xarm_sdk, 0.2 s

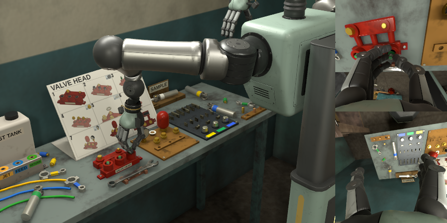R 476 -241 396, 0 0 -100, 0 100 0, 126, tips 0 -75 145, 23 74 147, 0 74 147, -23 74 147. L 476 340 63, 2 12 -99, -17 -98 -12, 7, tips 0 12 145, 23 -9 145, 0 -12 147, -23 -8 145. Base. Camera -693 1105 873, 70 -57 -43, -64 -77 -3
right.set_servo_cartesian([475.8, -240.8, 396.0, -179.9, -0.1, 180.0])
right.set_gripper_position(850)
right.move_thumb(0.0, -75.3, 145.1)
right.move_index(23.0, 73.7, 146.7)
right.move_middle(0.0, 73.7, 146.7)
right.move_ring(-23.0, 73.7, 146.7)
left.set_servo_cartesian([475.7, 340.0, 63.2, -173.1, -0.2, -9.8])
left.set_gripper_position(47)
left.move_thumb(0.0, 12.2, 144.8)
left.move_index(23.0, -8.6, 145.4)
left.move_middle(0.0, -12.5, 146.9)
left.move_ring(-23.0, -8.0, 145.3)
base.move(0.0, 0.0, 0.0)

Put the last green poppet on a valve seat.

right.set_servo_cartesian([475.5, -240.8, 396.1, -179.9, -0.1, 180.0])
right.move_ring(-23.0, 73.6, 146.8)
left.set_servo_cartesian([475.9, 340.0, 57.5, -173.1, -0.3, -9.8])
left.set_gripper_position(55)
left.move_thumb(0.0, 13.3, 144.7)
left.move_index(23.0, -8.4, 145.4)
left.move_middle(0.0, -13.2, 146.7)
left.move_ring(-23.0, -8.5, 145.5)
base.move(0.0, -0.1, 0.0)
